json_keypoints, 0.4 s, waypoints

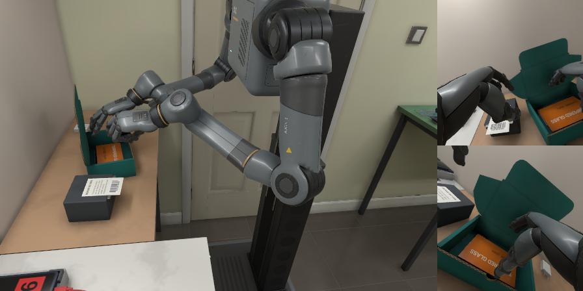R 516 -138 114, 25 12 -96, 94 21 27, 94, tips 17 -8 123, 29 102 125, 6 101 124, -18 102 121. L 458 25 192, 42 -31 -85, -90 -22 -37, 26, tips 17 -17 123, 26 -75 125, 6 -44 75, -13 -40 67. Base. Camera 328 766 626, -18 -83 -53, -98 17 6
{"right": {"points": [486.5, -152.1, 229.5, 462.7, -149.8, 99.0, 569.5, -125.9, 129.3], "thumb": [16.8, -8.2, 123.4], "index": [28.7, 102.5, 124.6], "middle": [5.6, 101.1, 124.1], "ring": [-17.5, 101.6, 121.1]}, "left": {"points": [407.3, 62.5, 293.8, 437.2, 19.7, 183.3, 478.7, 30.0, 200.1], "thumb": [17.2, -17.1, 123.4], "index": [26.1, -75.1, 124.9], "middle": [5.6, -43.8, 75.1], "ring": [-13.1, -40.3, 67.2]}, "base": [0.0, 0.0, 0.000]}

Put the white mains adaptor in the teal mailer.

{"right": {"points": [486.7, -152.1, 229.4, 474.6, -147.1, 102.2, 557.9, -128.5, 125.8], "thumb": [16.8, -11.9, 122.3], "index": [28.7, 104.4, 123.6], "middle": [5.6, 43.9, 76.0], "ring": [-13.3, 39.5, 70.3]}, "left": {"points": [407.4, 62.4, 293.8, 437.3, 19.7, 183.3, 478.8, 30.0, 200.1], "thumb": [17.1, -17.2, 123.4], "index": [26.6, -74.9, 124.9], "middle": [5.6, -43.1, 74.9], "ring": [-13.0, -40.1, 66.7]}, "base": [0.2, 0.0, 0.000]}
